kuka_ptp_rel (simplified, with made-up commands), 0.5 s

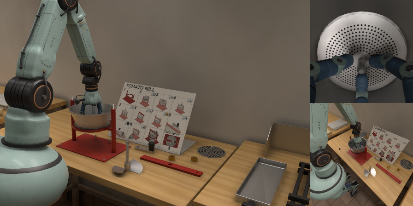R joints -8 14 131 -4 27 -43, 332 45 132, 0 -1 -100, 59 80 -1, 25, tips 0 -21 146, 17 11 146, -17 11 146. Torso joints 259. Base. Camera -696 -895 616, 83 49 -27, 51 -86 3

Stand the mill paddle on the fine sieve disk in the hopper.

PTP_REL {A1 -0.03, A2 -1.14, A3 -0.15, A4 0.14, A5 1.28, A6 -0.13}
GRIP(30.8)
SET_thumb({thumb_x 0.0, thumb_y 1.4, thumb_z 0.0})
SET_index({index_x -2.4, index_y -1.0, index_z 0.8})
SET_middle({middle_x 1.1, middle_y -1.0, middle_z 0.9})
